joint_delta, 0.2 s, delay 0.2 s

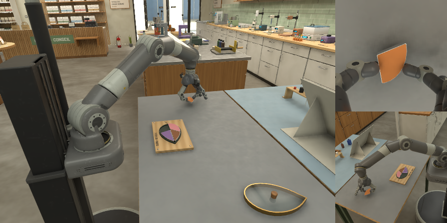R joints -31 53 13 59 -35 82 6, 629 432 34, 1 0 -100, 97 24 1, 38, tips 0 -32 158, 30 105 171, 0 29 160, -30 105 172. Torso joints 678. Base. Camera 166 -755 570, 23 87 -44, 96 -27 -3

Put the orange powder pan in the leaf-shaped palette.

R580374572698498428250485t500507497i500493503m500490496r500493503
